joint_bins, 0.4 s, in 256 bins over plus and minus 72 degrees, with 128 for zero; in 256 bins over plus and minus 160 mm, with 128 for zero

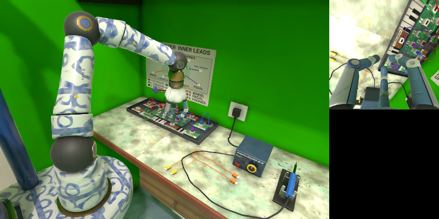R joints -56 28 -68 107 37 61 -28, 501 42 1014, 11 8 -99, 99 2 11, 25, tips 0 -20 147, 18 11 147, -17 10 147. Torso joints 523. Base. Camera -34 -445 1427, 61 63 -47, 73 -68 3

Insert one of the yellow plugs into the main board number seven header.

157 140 132 122 118 156 115 32 128 132 127 124 126 126 131 126 126 128 128 128 128
